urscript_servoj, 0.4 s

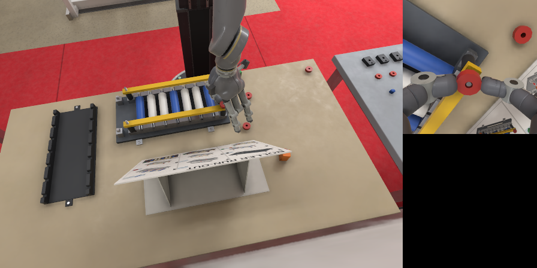R joints -9 39 -8 112 5 33 -51, 566 25 943, 3 2 -100, 83 56 3, 24, tips 0 -26 158, 30 99 175, 0 22 159, -30 100 174. Torso joints 880. Base. Camera 988 -84 1594, -44 2 -90, 11 99 -3
servoj([-0.1608, 0.6797, -0.1447, 1.9577, 0.0820, 0.5707, -0.8921])
rq_move(215)
set_thumb([0.000, -0.026, 0.158])
set_index([0.030, 0.099, 0.175])
set_middle([0.000, 0.022, 0.159])
set_ring([-0.030, 0.100, 0.174])
set_torso([0.880])
set_base([0.000, 0.000, 0.0000])

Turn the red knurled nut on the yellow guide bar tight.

servoj([-0.3622, 0.7101, -0.3718, 1.9624, 0.3191, 0.6041, -0.2277])
rq_move(240)
set_thumb([0.000, -0.020, 0.155])
set_index([0.030, 0.097, 0.176])
set_middle([0.000, 0.013, 0.155])
set_ring([-0.030, 0.095, 0.176])
set_base([0.000, 0.000, 0.0005])
